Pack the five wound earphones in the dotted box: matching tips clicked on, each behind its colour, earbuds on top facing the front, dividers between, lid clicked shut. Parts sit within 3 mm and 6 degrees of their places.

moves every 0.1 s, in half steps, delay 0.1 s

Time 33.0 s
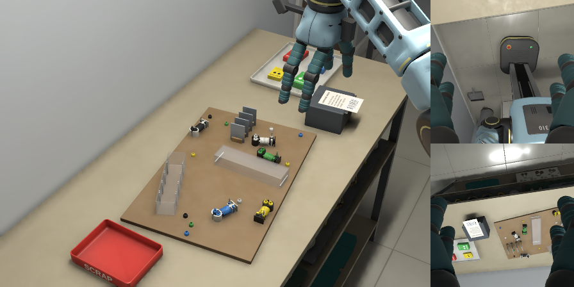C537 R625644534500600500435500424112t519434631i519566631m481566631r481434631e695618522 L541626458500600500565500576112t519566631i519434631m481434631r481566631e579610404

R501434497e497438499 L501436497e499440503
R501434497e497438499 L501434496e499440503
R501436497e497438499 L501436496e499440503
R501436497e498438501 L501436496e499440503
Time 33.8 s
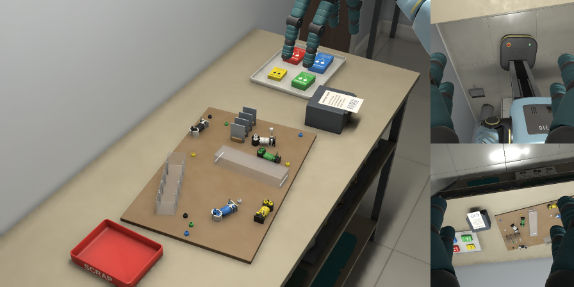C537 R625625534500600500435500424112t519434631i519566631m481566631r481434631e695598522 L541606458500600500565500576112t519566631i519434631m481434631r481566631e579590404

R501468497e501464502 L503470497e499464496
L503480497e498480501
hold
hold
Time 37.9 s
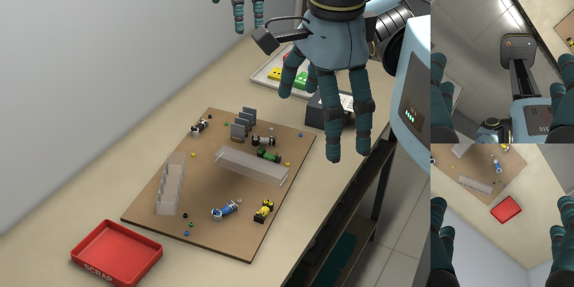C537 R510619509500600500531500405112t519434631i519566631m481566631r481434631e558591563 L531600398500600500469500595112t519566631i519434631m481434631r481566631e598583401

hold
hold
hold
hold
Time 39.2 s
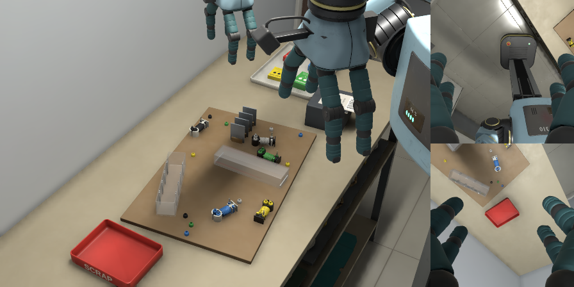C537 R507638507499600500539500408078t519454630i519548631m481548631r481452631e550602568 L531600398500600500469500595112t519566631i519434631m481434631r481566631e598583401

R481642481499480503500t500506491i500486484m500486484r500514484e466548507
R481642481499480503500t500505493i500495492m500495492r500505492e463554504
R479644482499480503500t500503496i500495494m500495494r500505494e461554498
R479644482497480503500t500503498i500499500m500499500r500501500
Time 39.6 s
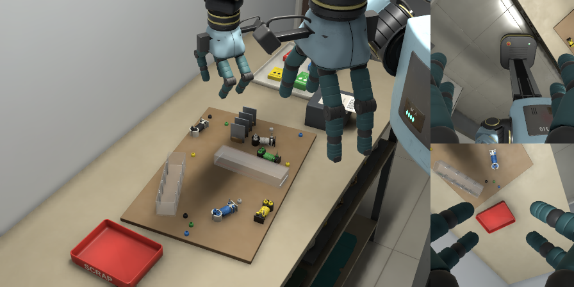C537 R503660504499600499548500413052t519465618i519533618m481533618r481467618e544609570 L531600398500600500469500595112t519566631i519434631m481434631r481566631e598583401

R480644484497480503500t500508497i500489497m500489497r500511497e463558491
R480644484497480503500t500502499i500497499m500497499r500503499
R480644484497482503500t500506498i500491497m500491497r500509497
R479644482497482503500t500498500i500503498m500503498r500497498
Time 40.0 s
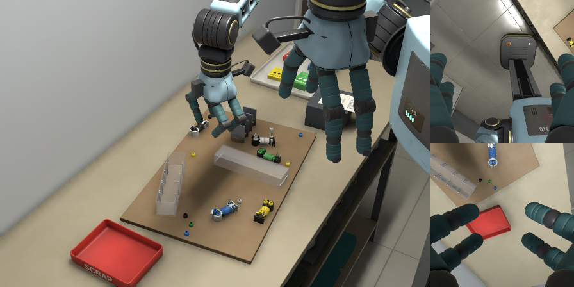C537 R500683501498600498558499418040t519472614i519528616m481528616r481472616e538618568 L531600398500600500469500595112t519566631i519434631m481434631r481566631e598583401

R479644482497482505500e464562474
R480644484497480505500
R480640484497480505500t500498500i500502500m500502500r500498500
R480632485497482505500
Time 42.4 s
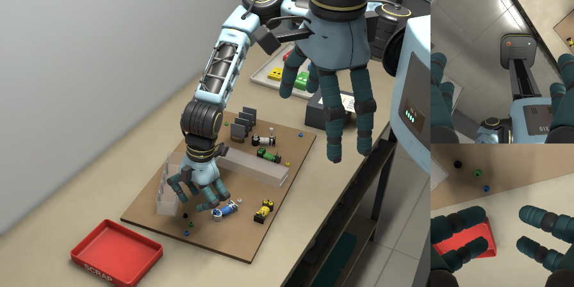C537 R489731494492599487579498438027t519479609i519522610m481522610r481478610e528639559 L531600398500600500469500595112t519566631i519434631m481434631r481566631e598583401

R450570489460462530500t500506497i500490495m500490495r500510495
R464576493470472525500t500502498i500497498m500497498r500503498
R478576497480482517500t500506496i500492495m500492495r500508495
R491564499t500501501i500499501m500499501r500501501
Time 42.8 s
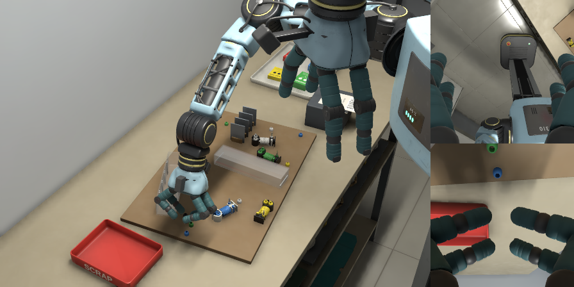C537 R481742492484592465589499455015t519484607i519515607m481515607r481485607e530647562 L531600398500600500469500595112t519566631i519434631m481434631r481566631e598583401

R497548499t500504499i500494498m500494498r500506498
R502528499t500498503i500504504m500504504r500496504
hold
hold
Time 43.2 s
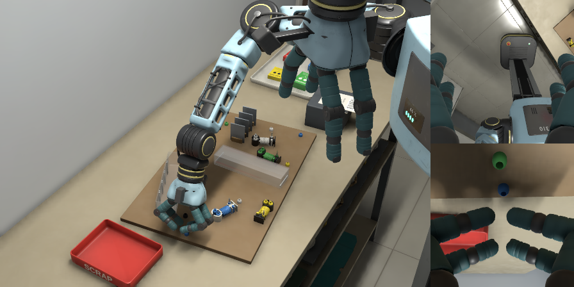C537 R480749492483591462591500458011t519486608i519513607m481513607r481487607e530653560 L531600398500600500469500595112t519566631i519434631m481434631r481566631e598583401

hold
hold
R504506499
R504514499
R504522499
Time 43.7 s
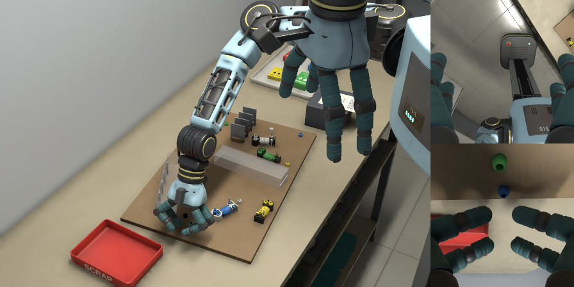C537 R480750492482591462591500458017t519484609i519516609m481516609r481484609e530653560 L531600398500600500469500595112t519566631i519434631m481434631r481566631e598583401

R504528499501502502500
R502526499
R502522499e494510483
hold
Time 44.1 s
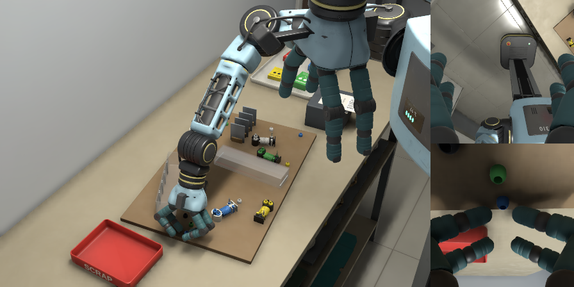C537 R481754492482591462590500457017t519484609i519517609m481517609r481483609e529656559 L531600398500600500469500595112t519566631i519434631m481434631r481566631e598583401

hold
hold
hold
hold
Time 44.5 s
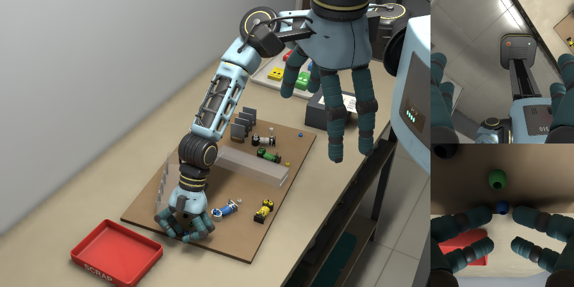C537 R481755492481591462590501457017t519484609i519517609m481517609r481483609e529656558 L532600398500600500469500595112t519566631i519434631m481434631r481566631e598583401

hold
R504502501t500499501
R504498501
R505500503
R505502503
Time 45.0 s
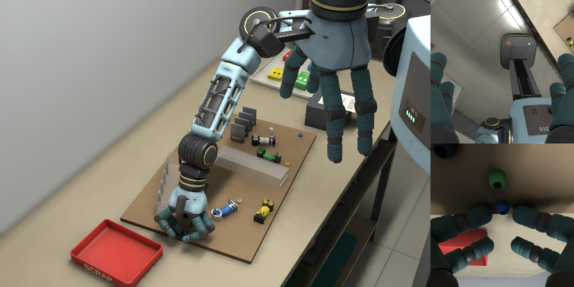C537 R481755492481591463590501457017t519484609i519517609m481517609r481483609e529656558 L531600398500600500469500595112t519566631i519434631m481434631r481566631e598583401

Ri500500501
hold
hold
hold
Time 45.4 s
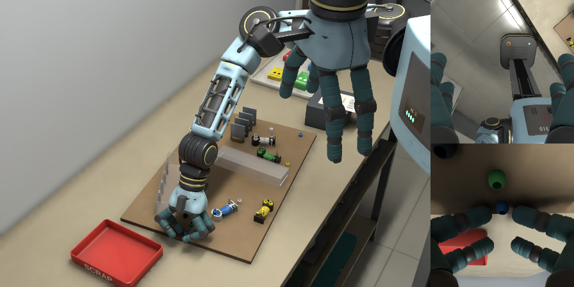C537 R481755492481591462590501457017t519483609i519516609m481517609r481483609e529655558 L531600398500600500469500595112t519566631i519434631m481434631r481566631e598583401

Rt500505500i500495501m500495500r500505500
Ri500495500
Rt500505500m500495500r500505500
Rt500505500i500495500m500495500r500505500
Rt500505500i500495500m500495500r500505500
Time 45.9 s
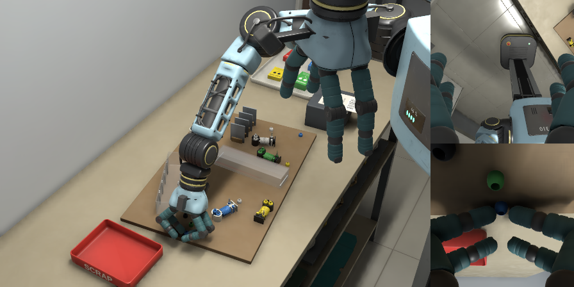C537 R481755492481591462590501457009t519488609i519513609m481512609r481488609e529655558 L531600398500600500469500595112t519566631i519434631m481434631r481566631e598583401

Rt500505500i500495500m500495500r500505500
Rt500499500i500501500m500495500r500505500
Rt500501499i500499499m500499499r500501499
Ri500498498
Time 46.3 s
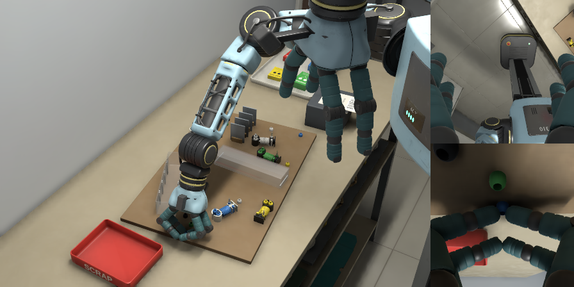C537 R481755492481591462590501457004t519491610i519510609m481507609r481493609e529655558 L531600398500600500469500595112t519566631i519434631m481434631r481566631e598583401

Ri500498499m500500498r500500498
R503498501
R502492499
R504476499500498500500
R506456500500496500500
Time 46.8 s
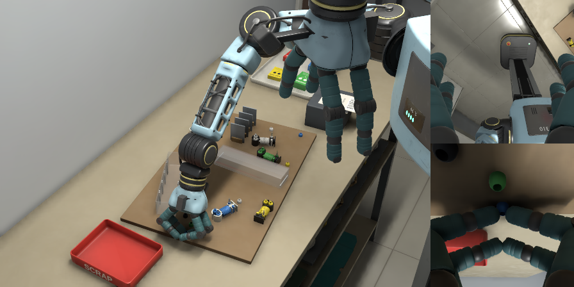C537 R481755492481591462590501457004t519490609i519511609m481507608r481493608e529655558 L531600398500600500469500595112t519566631i519434631m481434631r481566631e598583401

R522444508500484500500
R547446520502466499500
R575458536502446499500
R601476551501426497500e539488567
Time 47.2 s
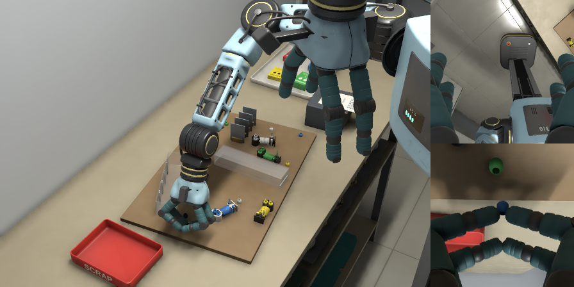C537 R483748493484591461593501463004t519490609i519510609m481507608r481493608e530652563 L531600398500600500469500595112t519566631i519434631m481434631r481566631e598583401

R604488552499422498500
R589494544497432499500
R565498529496452499500
R537498517
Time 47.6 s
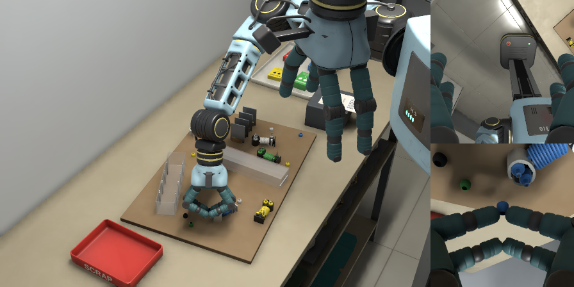C537 R498745501499591459600501500004t519490609i519510609m481507608r481493608e537650573 L531600398500600500469500595112t519566631i519434631m481434631r481566631e598583401

hold
hold
hold
hold
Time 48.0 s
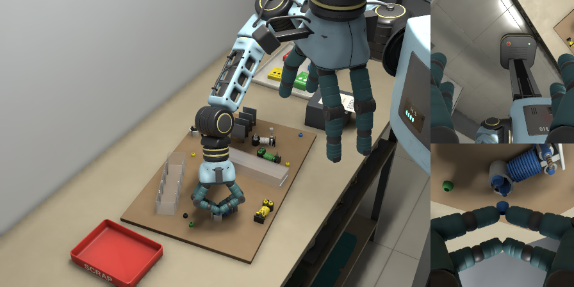C537 R502745503504590458599501511004t519490609i519511609m481507608r481493608e539651576 L531600398500600500469500595112t519566631i519434631m481434631r481566631e598583401

R504502501501498497500
R504506501
R504510499
R504514499
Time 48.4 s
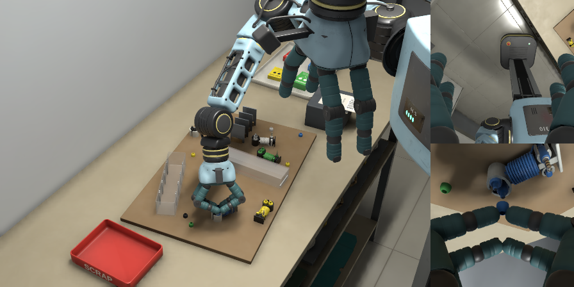C537 R503745503506591458599500512004t519490609i519511609m481507608r481493608e539651575 L531600398500600500469500595112t519566631i519434631m481434631r481566631e598583401

R502514499
R503512501
hold
R502504499
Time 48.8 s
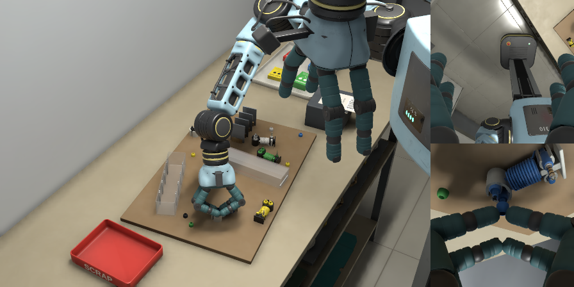C537 R503748503506591458599499512004t519490609i519511609m481507608r481493608e538652574 L531600398500600500469500595112t519566631i519434631m481434631r481566631e598583401

hold
hold
hold
Rt500502499i500497499m500499499r500501499
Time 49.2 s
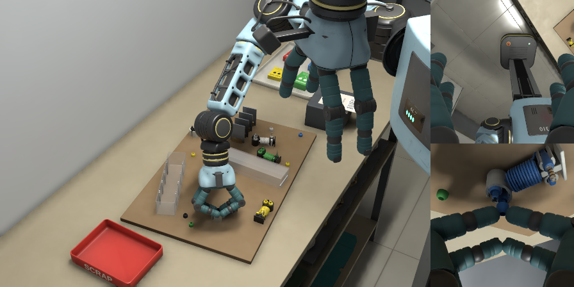C537 R503748503506591458599500512004t519490609i519511609m481507608r481493608e538652574 L531600398500600500469500595112t519566631i519434631m481434631r481566631e598583401

R502502499t500504497i500495497m500496497r500504497
R502508499t500506496i500492495m500493495r500507495
R502514499t500506496i500490494m500492495r500508495
R502518499
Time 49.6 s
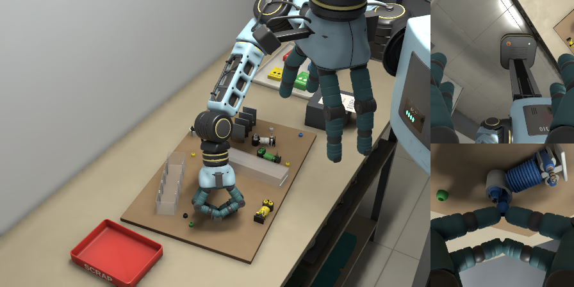C537 R503748503506591458599500512002t519492608i519510608m481506607r481494607e538652574 L531600398500600500469500595112t519566631i519434631m481434631r481566631e598583401

R502520499
R503518501i500491495
hold
R503512501
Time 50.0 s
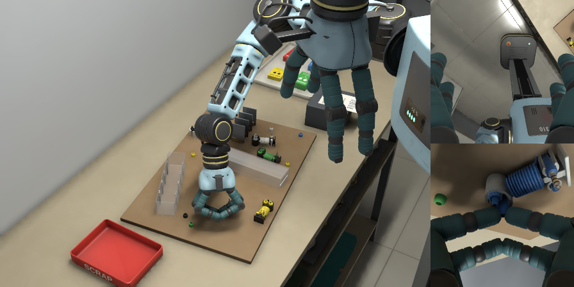C537 R503750503505591459599500512002t519492607i519510607m481506607r481494607e537653573 L532600398500600500469500595112t519566631i519434631m481434631r481566631e598583401

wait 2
R503508501t500504498i500493496m500495496r500505496
R503504501t500501500i500498499m500498499r500502499
R503498501t500499500i500501500m500501500r500499500
R503490501497502499500t500497500i500503500m500503500r500497500
R499480498501510497500t500495500i500505500m500505499r500495499
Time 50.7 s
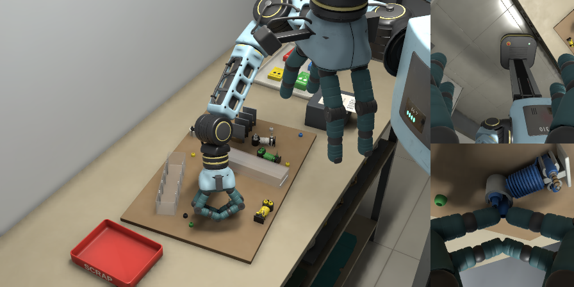C537 R503750503505591459599500512004t519491607i519511607m481506608r481494608e537653573 L531600398500600500469500595112t519566631i519434631m481434631r481566631e598583401

R493472498504522494500t500492501i500507501m500508500r500492500
R484474495511544490500t500495501i500505501m500508501r500492501e488476489
R475480494518564485500t500497502i500502502
R468492494521582482500m500503501r500497501
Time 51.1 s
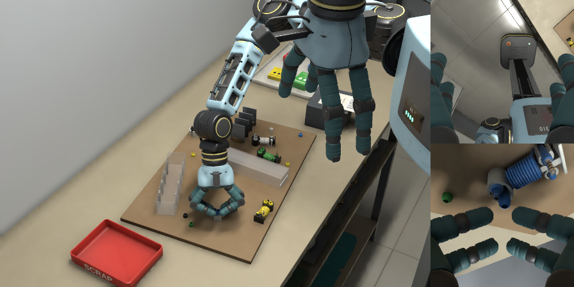C537 R501747503504592460600497502017t519484608i519517608m481513608r481487608e538651574 L531600398500600500469500595112t519566631i519434631m481434631r481566631e598583401

R463498496523592482500i500499501
R461500498525596485500m500501501r500499501e475496464
R463502502523598488500
R463502504521600493500
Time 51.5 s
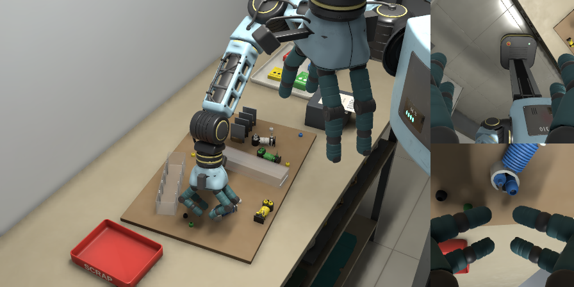C537 R496746503497596472590490457018t519483609i519517609m481516609r481484609e534649569 L531600398500600500469500595112t519566631i519434631m481434631r481566631e598583401

R464500506518602496500
R466500505516602499500
R466498507514602504500
R471498508513602506500e480498460
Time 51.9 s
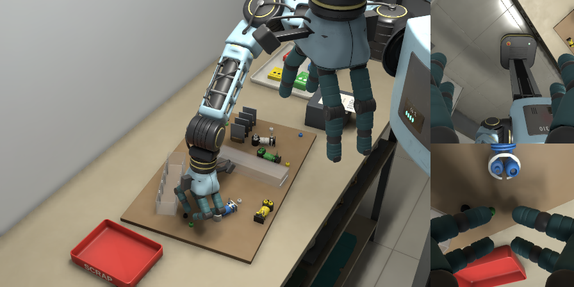C537 R489747504489598486553494416017t519483609i519516609m481516609r481484609e531649564 L531600398500600500469500595112t519566631i519434631m481434631r481566631e598583401

R473496507510602511500
R473496509509602514500
R478498509506600517500
R482504508504590520500
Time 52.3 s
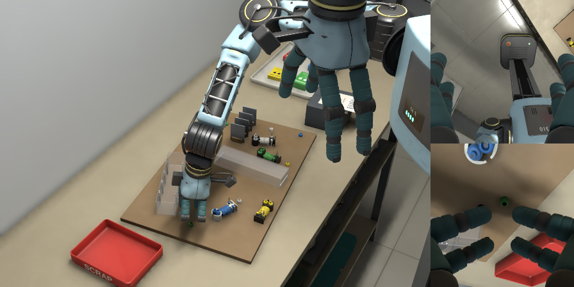C537 R484747506482598501501501400017t519483609i519516609m481516609r481484609e528649559 L531600398500600500469500595112t519566631i519434631m481434631r481566631e598583401

R485512507502576518500
R491518505501554515500e490514470
R497522503501534508500
R501516502
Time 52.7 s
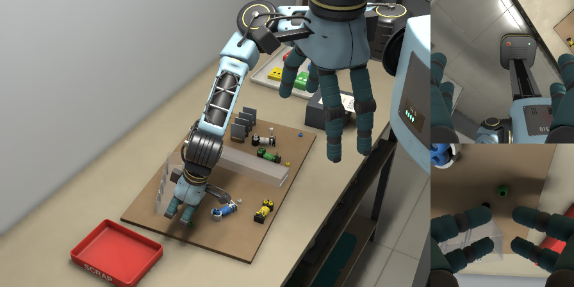C537 R481748507476596512458501409017t519483609i519516609m481516609r481484609e527651554 L531600398500600500469500595112t519566631i519434631m481434631r481566631e598583401

R503508501501506502500
hold
hold
hold
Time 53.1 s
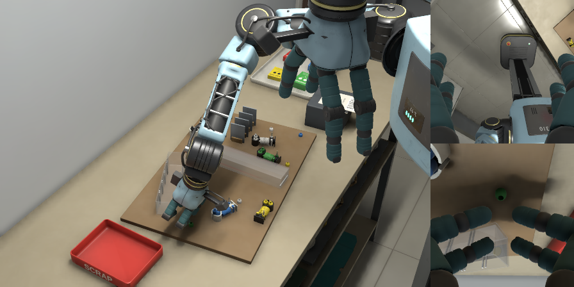C537 R481750507475596514451500413017t519483609i519516609m481516609r481484609e526652553 L531600398500600500469500595112t519566631i519434631m481434631r481566631e598583401

R503506501
R503514501
R503522501
R503526501
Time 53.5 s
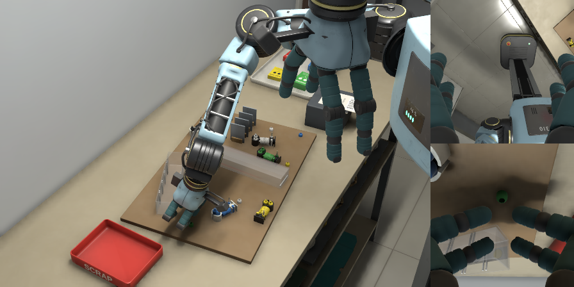C537 R481752508475596514452500413017t519483609i519516609m481516609r481484609e526652552 L531600398500600500469500595112t519566631i519434631m481434631r481566631e598583401

R503524501
R503520501501500502500
R502512499
hold
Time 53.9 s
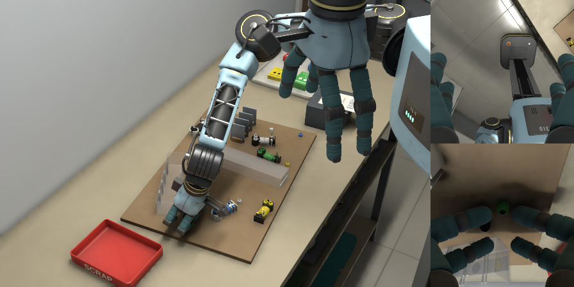C537 R481756508474596514451500413017t519483609i519516609m481516609r481484609e526654551 L531600398500600500469500595112t519566631i519434631m481434631r481566631e598583401

hold
hold
hold
Rt500505500i500495500m500495500r500505500
hold
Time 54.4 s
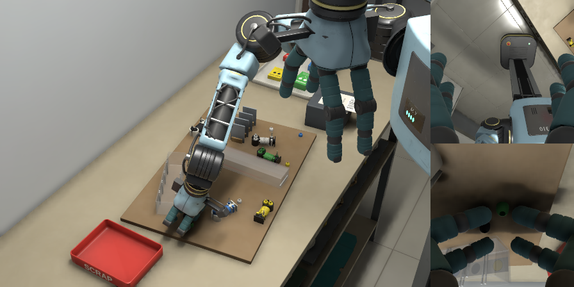C537 R481756508474596514452500413017t519483609i519516609m481516609r481484609e526655551 L531600398500600500469500595112t519566631i519434631m481434631r481566631e598583401

Rm500495500r500505500
Rt500505500i500495500m500495500r500505500
R503502501m500495500r500505500
Rt500504501i500496501m500495500r500505500
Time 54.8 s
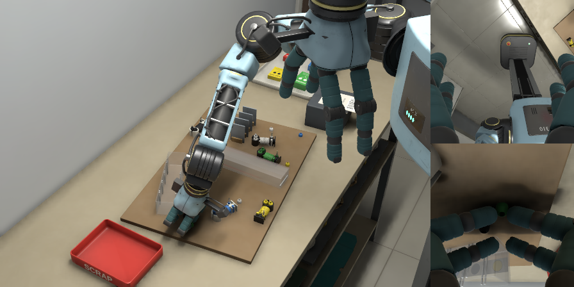C537 R481756508474596514452500413006t519489609i519511609m481510609r481490609e526655551 L531600398500600500469500595112t519566631i519434631m481434631r481566631e598583401

Rt500499500i500501500m500495500r500505500
Rt500501499i500499499m500499499r500501499
Ri500498499
Ri500497499m500499498r500501498
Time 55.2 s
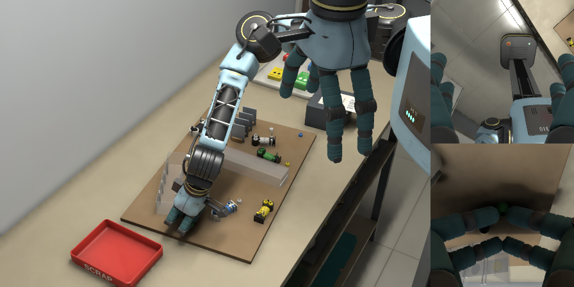C537 R481756508474596514452500413005t519490608i519511608m481507609r481493609e526655551 L531600398500600500469500595112t519566631i519434631m481434631r481566631e598583401

R503498501t500502500
R503492501
R503478501
R502460499
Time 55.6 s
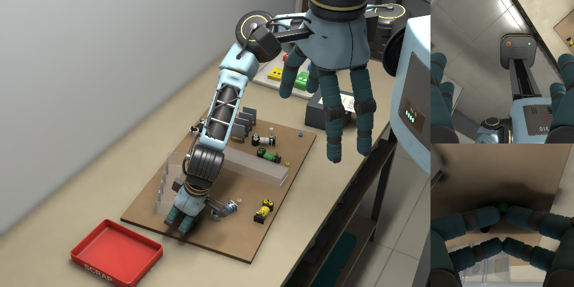C537 R481755508474596514452500413004t519490609i519510609m481507608r481493608e526655551 L531600398500600500469500595112t519566631i519434631m481434631r481566631e598583401

R506446506498506501500
R514440516496514499500
R529448537492532496500
R546464561487554494500e526478565
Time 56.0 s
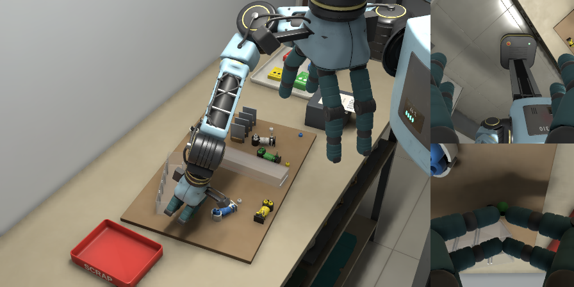C537 R482748509475596514448499415004t519490609i519510609m481507608r481493608e527651555 L531600398500600500469500595112t519566631i519434631m481434631r481566631e598583401

R563482582485574492500e535486575
R577494597484588491500
R583498603486594490500
R585500604488598489500
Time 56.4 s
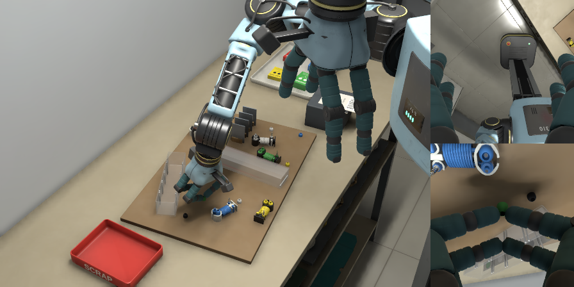C537 R491745521484598514420495441004t519490609i519510609m481507608r481493608e532648567 L531600398500600500469500595112t519566631i519434631m481434631r481566631e598583401

R589502603490598489500
R590502601494600489500
R590502599496600489500
R589500597501600489500
